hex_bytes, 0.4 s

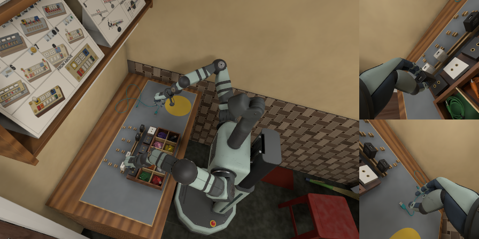R -26 1062 870, -1 100 0, -98 -1 22, 11, tips 13 23 104, 13 57 105, 5 36 62, -8 33 56. L -148 1097 460, 0 100 0, 96 0 -29, 17, tips 13 -24 104, 20 -53 105, 5 -53 105, -8 -36 47. Base. Camera 1224, 8 81 58, 99 -10 0

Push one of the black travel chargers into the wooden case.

7FB7FF7FC800800800DA98008008008008008008008008008008008007DA807856800800800F98800800800800800800800800800800800800800800800
